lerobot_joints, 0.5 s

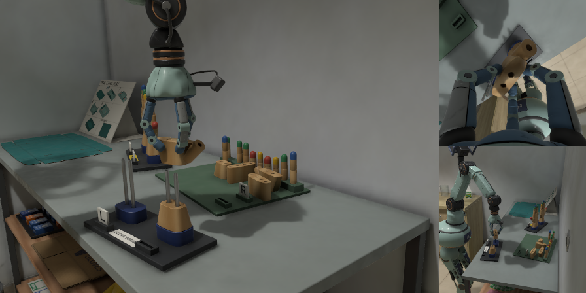R joints 29 20 105 3 51 129, 411 -226 207, 0 0 -100, -94 -35 0, 37, tips 0 -29 147, 22 12 146, -22 13 147. Torso joints 313. Base. Camera 24 -882 372, 59 78 -22, 79 -61 -3
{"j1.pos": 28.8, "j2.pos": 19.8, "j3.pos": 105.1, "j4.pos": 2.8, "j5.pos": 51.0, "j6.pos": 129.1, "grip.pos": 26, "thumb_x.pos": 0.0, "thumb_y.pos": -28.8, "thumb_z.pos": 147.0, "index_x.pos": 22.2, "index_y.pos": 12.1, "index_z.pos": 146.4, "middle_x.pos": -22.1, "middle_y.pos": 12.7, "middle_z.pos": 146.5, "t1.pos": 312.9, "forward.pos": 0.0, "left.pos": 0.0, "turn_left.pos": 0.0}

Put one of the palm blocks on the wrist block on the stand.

{"j1.pos": 32.0, "j2.pos": 18.6, "j3.pos": 107.3, "j4.pos": 3.3, "j5.pos": 50.3, "j6.pos": 138.1, "grip.pos": 16, "thumb_x.pos": 0.0, "thumb_y.pos": -19.7, "thumb_z.pos": 144.0, "index_x.pos": 19.7, "index_y.pos": 6.5, "index_z.pos": 144.9, "middle_x.pos": -17.8, "middle_y.pos": 5.9, "middle_z.pos": 144.3, "t1.pos": 312.9, "forward.pos": 0.1, "left.pos": 0.3, "turn_left.pos": 0.0}
